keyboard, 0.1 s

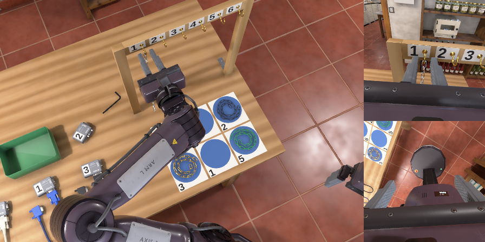R 354 697 94, 0 100 0, 86 0 -51, 110. L -84 812 475, -43 14 89, 90 0 43, 22. Camera 2063, 1 94 34, 100 -1 0

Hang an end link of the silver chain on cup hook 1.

L> z8
